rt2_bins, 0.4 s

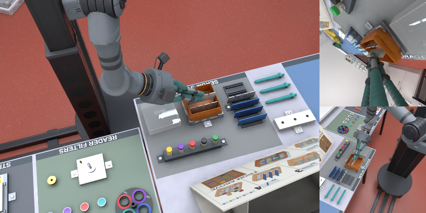R 301 -386 73, 80 1 -60, -60 0 -80, 2. Camera 88 -939 924, 8 54 -84, 97 -24 -6

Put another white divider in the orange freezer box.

0 128 128 120 128 128 128 255
